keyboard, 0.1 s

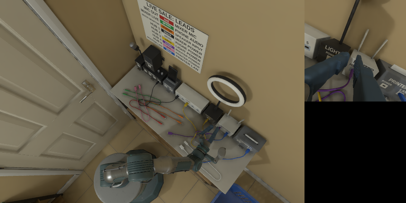R 233 1095 243, 62 12 78, 79 -17 -59, 17. Base. Camera 2046, -13 92 37, 99 14 0

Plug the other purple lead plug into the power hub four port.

> a17 r1 w1 q5 l1 z40
